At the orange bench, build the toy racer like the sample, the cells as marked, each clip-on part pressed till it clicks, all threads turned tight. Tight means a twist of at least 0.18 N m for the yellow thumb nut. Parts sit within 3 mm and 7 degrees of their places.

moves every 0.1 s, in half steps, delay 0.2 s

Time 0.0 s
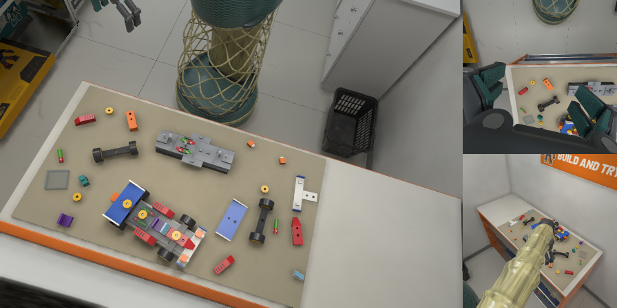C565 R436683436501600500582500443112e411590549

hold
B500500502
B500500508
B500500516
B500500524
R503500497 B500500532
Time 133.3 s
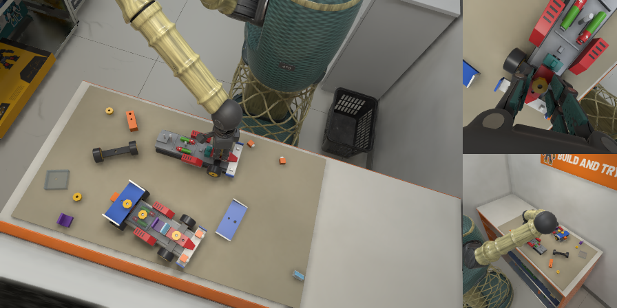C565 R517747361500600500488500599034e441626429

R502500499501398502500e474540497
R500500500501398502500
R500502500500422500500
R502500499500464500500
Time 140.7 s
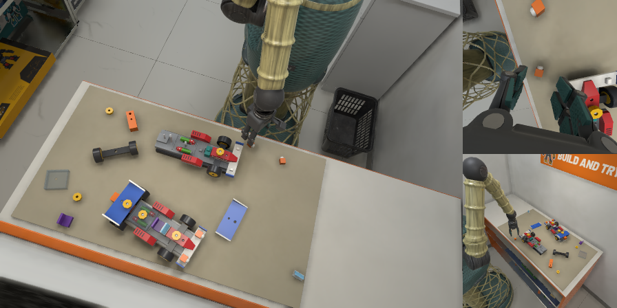C565 R547746378500600500427500431055e540581433

hold
R500512500500498500476
R498526501501498502500
R498542499501498502500
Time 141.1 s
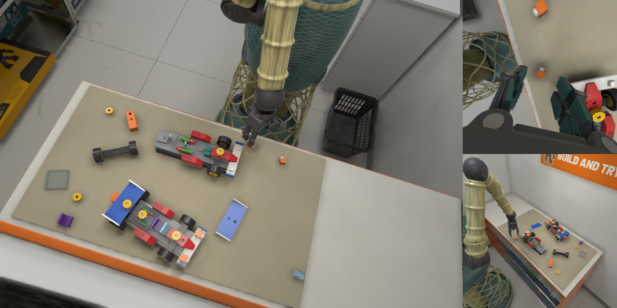C565 R547747378501600500428500431055e540582432

R500552500
R500550500500498500500
R500538500
R501528502
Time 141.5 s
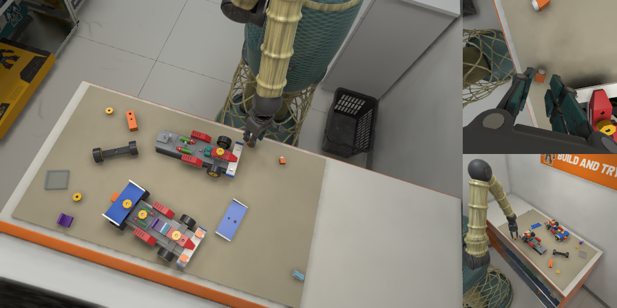C565 R547755378500600500429500430031e542586423

R501518502
R500508500
hold
hold
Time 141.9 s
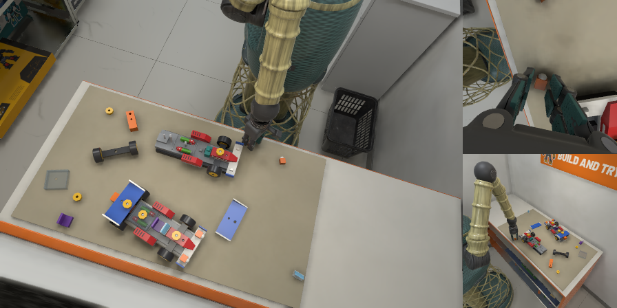C565 R547762379500600500429500429031e543590416

R500500500500500500469
R500500500
hold
hold
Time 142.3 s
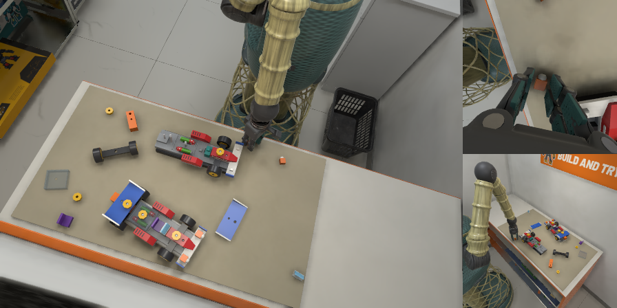C565 R547762378500600500429500429026e543591416

hold
hold
R500484500
R500466500
R500446500500496500500
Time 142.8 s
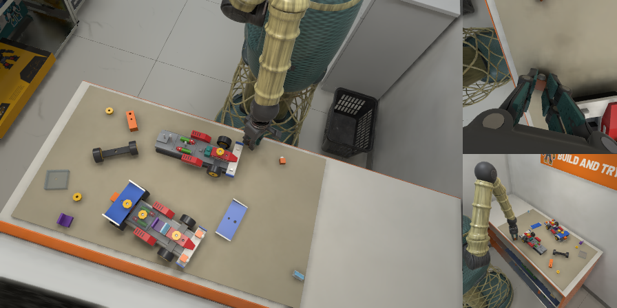C565 R547762378500600500429500429019e543591416

R500436500500490500500e481464561
R497440495502486499500e475470554
R493450489502486499500e474478542
R489460482500486500500e475486532
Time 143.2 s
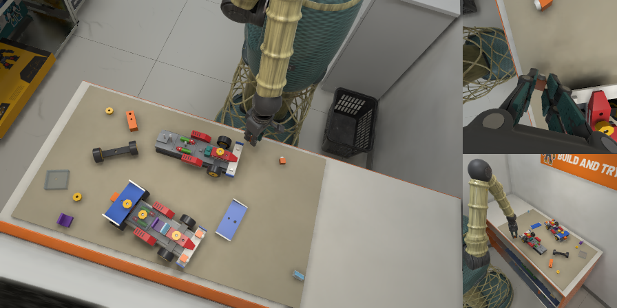C565 R547752378500600500432499427019e541584427

R487464476500486500500e475490521
R483472474500486500500e473494509
R479478468500486500500e471498500
R477486461500486500500e468504490
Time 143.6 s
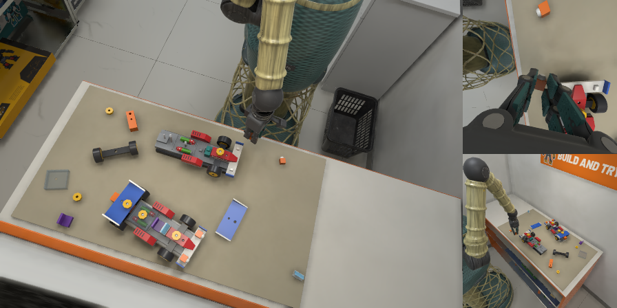C565 R545743376500600500439500420019e535580435

R473492455501484502500e466510482
R466496445498480501500e460514474
R457500435500478500500e453520465
R455504432500476500500e449524458
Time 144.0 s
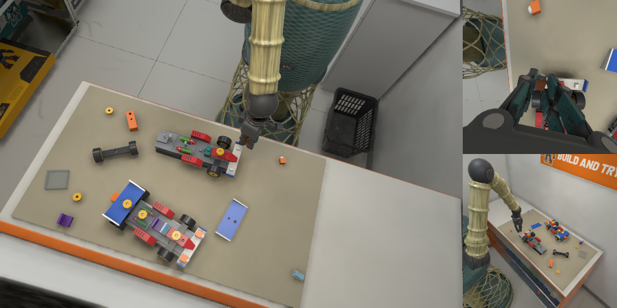C565 R540738367500600500450500413019e528581433

R459510434498476501500e454526459
R469512448498482501500
R481510470498490501500
R492504486498494501500
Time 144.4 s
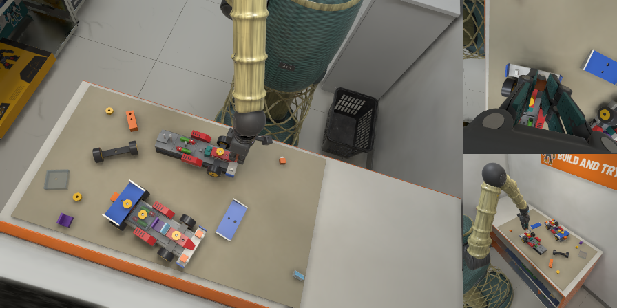C565 R530739352501600500467501406019e516586424

hold
hold
hold
hold
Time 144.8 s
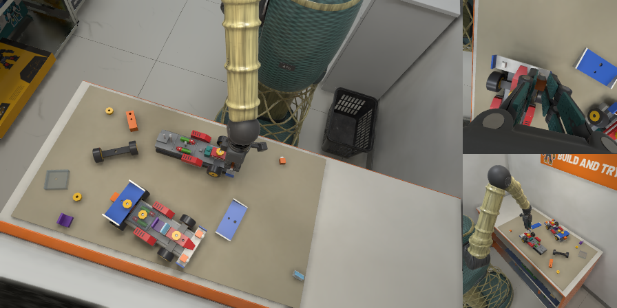C565 R527740348501600500472500404019e513588421

R500504500
R502508499499502498500
R502510499
R500510500
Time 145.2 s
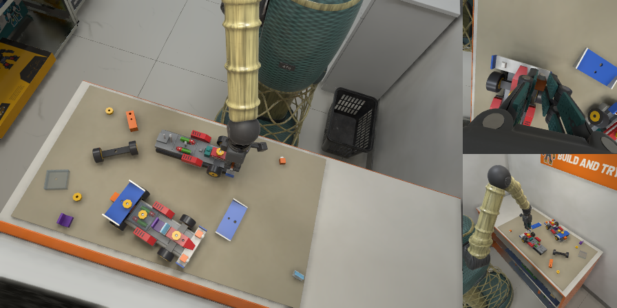C565 R528741348501600500472500404019e514589421

R500510500
R502510499
R502510499
R500510500
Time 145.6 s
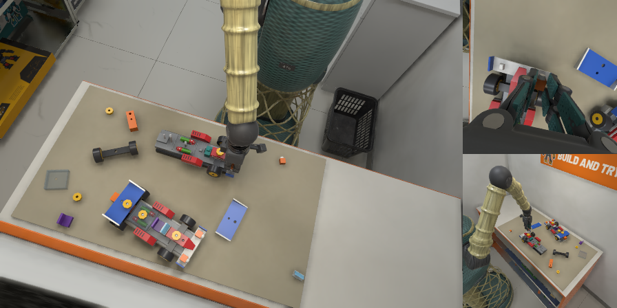C565 R528743348501600500471500404019e513590419

R500510500
R500510500
R500510500
R500510500
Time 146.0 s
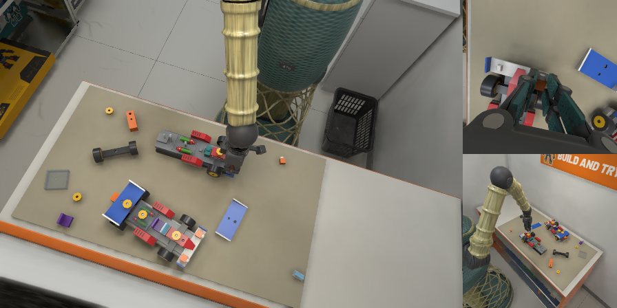C565 R528746347501600500471500404019e514591417

R500510500
R500510500
R502510501
R502508501
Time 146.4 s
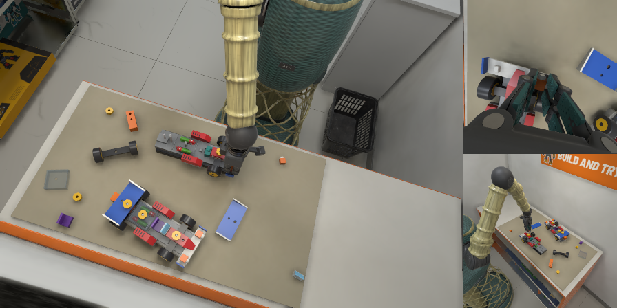C565 R528748347501600500471500404019e514592415

R501508502
R501508502
R501508502
R502510501
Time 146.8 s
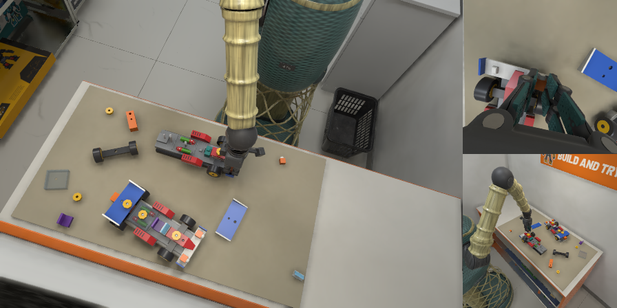C565 R528750347501600499471499404019e515592414

hold
R501512502
hold
hold
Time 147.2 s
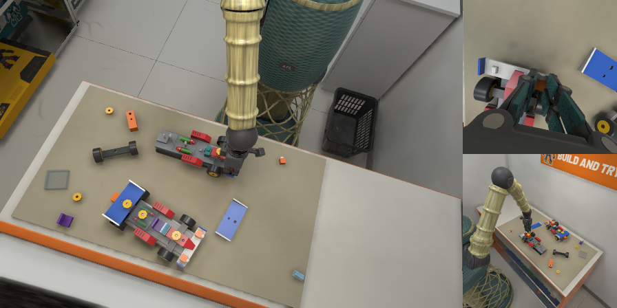C565 R528750347501600500471500404019e516593414

R501506502
R501502502499500498510
R500502500499500498508
R499502498e487504497
Re489502497
hold
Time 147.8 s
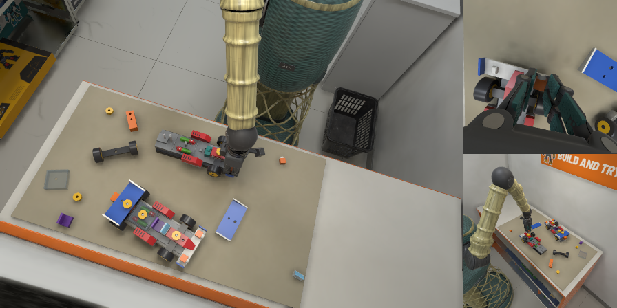C565 R528750347501600499471500404024e515593414

R502498499
hold
hold
hold
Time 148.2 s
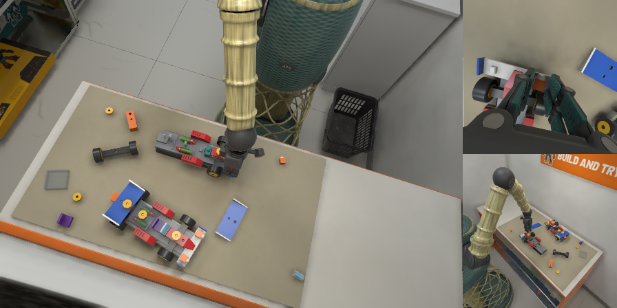C565 R528750347501600499471500404027e514593413

R500488500500496500500
R502474501500490500500
R507466504501478502500
R516466504501466502500
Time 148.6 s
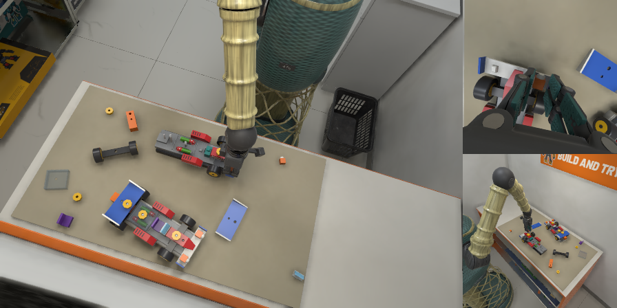C565 R528748347501600499473500404027e513592414

R529472507500458500500e474494519
R540484512500452500528e475498513
R550494517500444500500
R560498517500438500500
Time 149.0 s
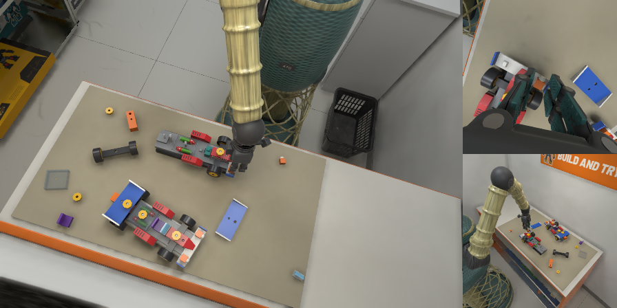C565 R532742348501600500500500400027e510590419

R565500518500434500500
R565500520500434500500e487510489
R563500520500434500500e484512486
R565500520500434500500e487514483
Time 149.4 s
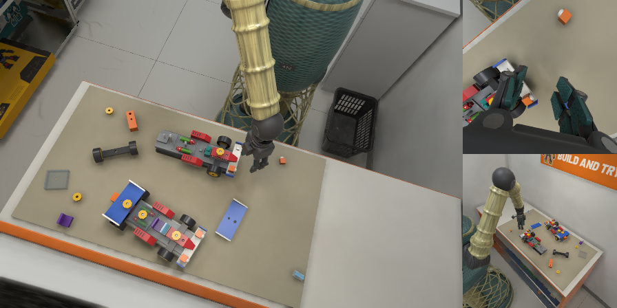C565 R546741352500600500547500412055e508590419

R567504519500434500500e490516478
R565508520500434500500e493520473
R563512520500432500500e494522471
R561516519500434500500e499526465
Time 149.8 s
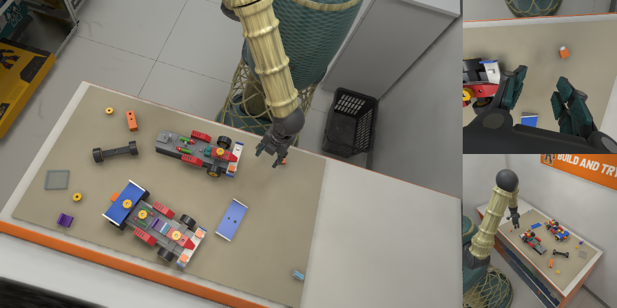C565 R560742357500600499584500446055e506593416

R556518516500442500500
R547518514502450499500
R534514510502464499500
R521510507499480498500
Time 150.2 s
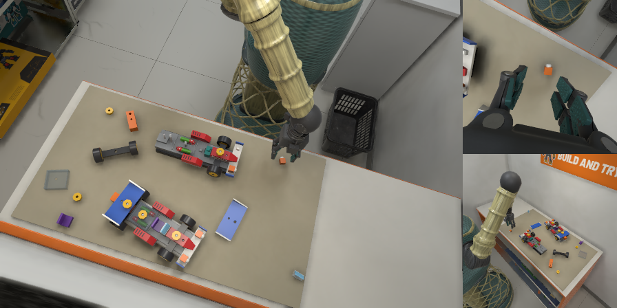C565 R572745360499600499599501486055e507598409

R509506504499490498500
hold
R500500500
hold
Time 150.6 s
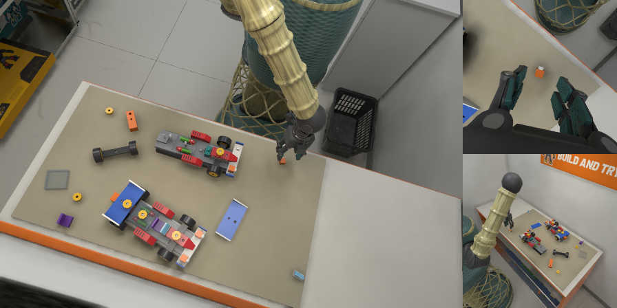C565 R577747362500600500600500506055e508601405

R500502500500500500483
R500512500
R500524500
R500540500e518516476
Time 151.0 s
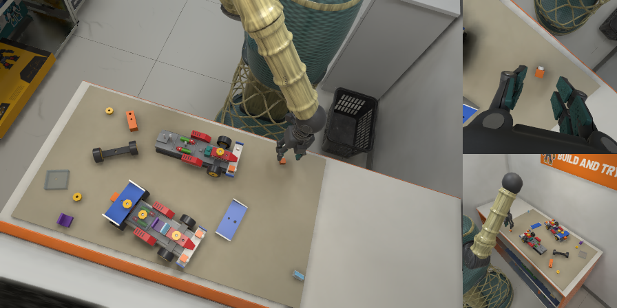C565 R577748362500600500600500506049e508601405

R500550500e523522469
R498548501
R500538500
R501526502
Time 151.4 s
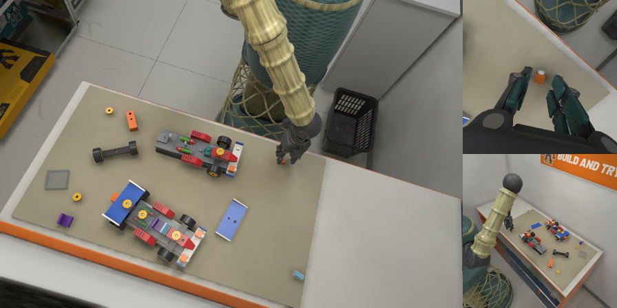C565 R577756362500600500600500506038e512604400

R501516502
hold
R500502500
R500500500500498500462
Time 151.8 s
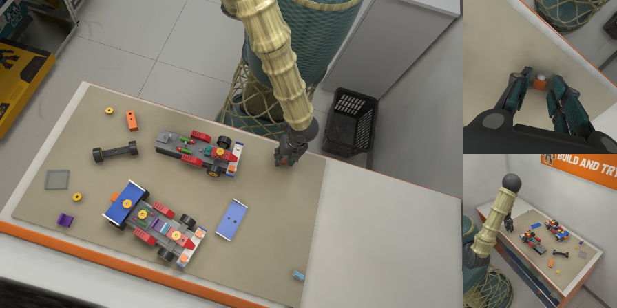C565 R577762362500600500600500506039e516606396

hold
hold
hold
hold
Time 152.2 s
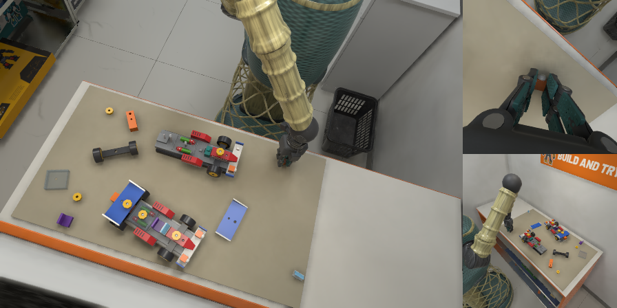C565 R576762362500600500600500507019e516607396

hold
R500486500500502500500
R500472500500508500500
R498460501500522500500
R496454501500538500500e495472535
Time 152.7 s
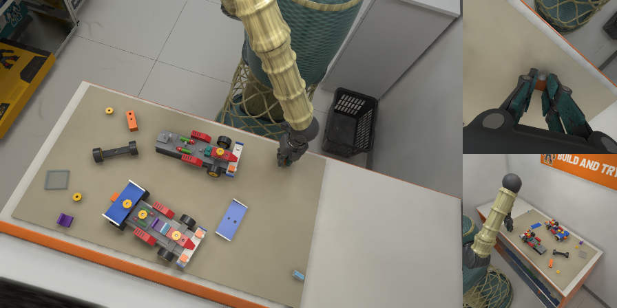C565 R576760362500600500600500505019e515606397

R494454502502546499500
R488458501502546499500
R480462501500546500500
R476464504501544502500
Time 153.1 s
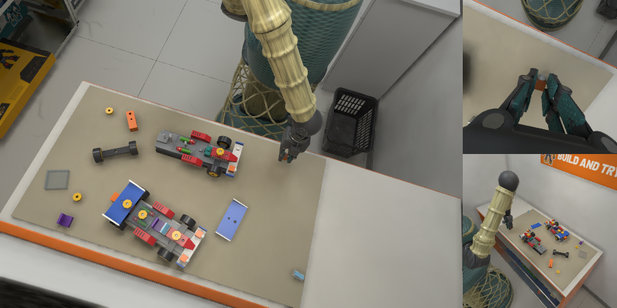C565 R575751362500600500597500477019e514600404

R470468504501544502500e496474538
R462476504500546500500
R456484506500550500500
R452488507500552500500
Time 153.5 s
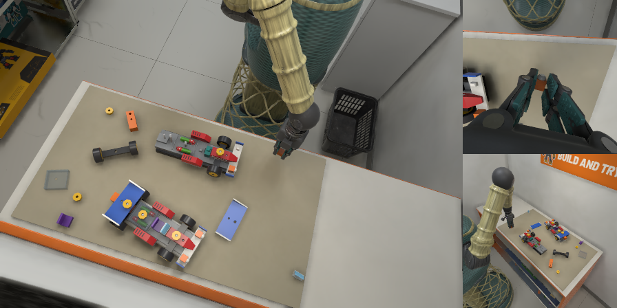C565 R569743363500600500583500445019e514593414

R450492507501554502500
R444496507501560502500e506482529
R438500508500562500500e505484528
R436500509500564500500e511484526
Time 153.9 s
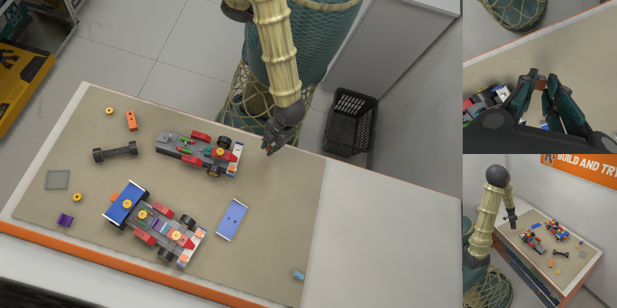C565 R558741364500600500554500416019e515588422

R438498508500566500500
R439500510501566502500
R444500507501558502500
R452500505501550502500
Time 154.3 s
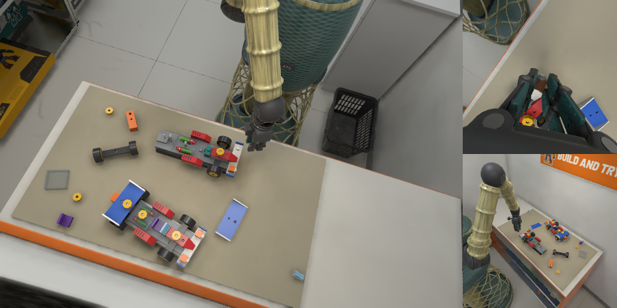C565 R544741366501600500507500400019e516584427

R466500505501534502500
R478500504500520500500
R490500501500510500500e495500503
Re496500501
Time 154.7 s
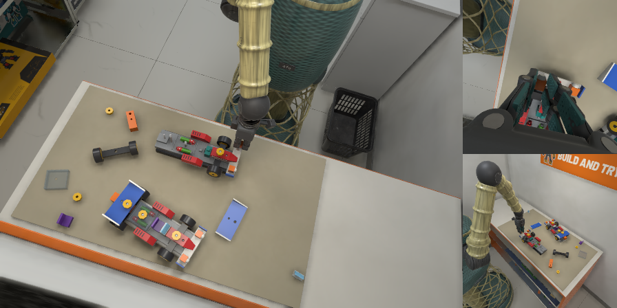C565 R535741367500600500474500404019e520583430

R500500500
hold
hold
R501504502
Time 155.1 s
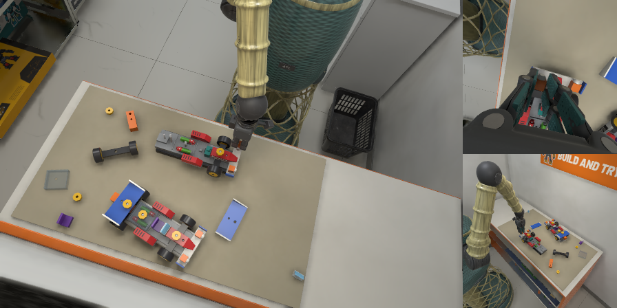C565 R534741367500600500471501404019e519583431

R501510502498498499500
R502510499
R500508500
R500508500
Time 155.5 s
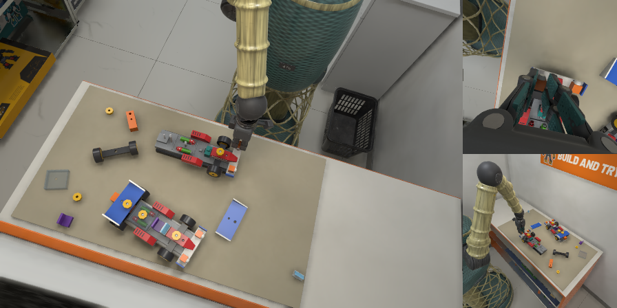C565 R534743368501600499472500404019e519583430

R500510500
R500510500
R500510500
R502508501
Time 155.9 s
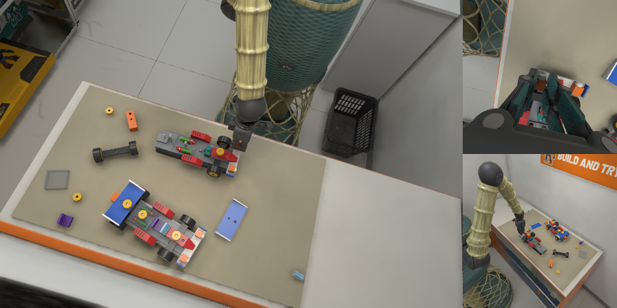C565 R534744367501600499472500404019e519584428

R502508501
R500510500
R499510498
R500508500
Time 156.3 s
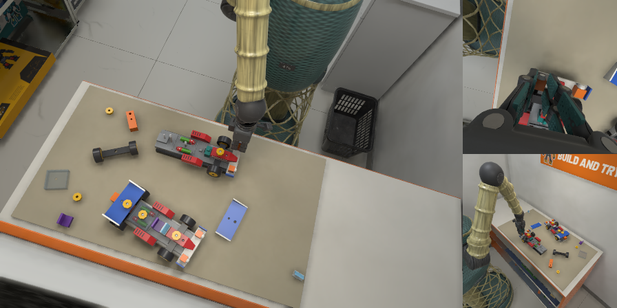C565 R534746368501600499472500404019e520585426

R500508500
R500508500
R502508499
R502508499
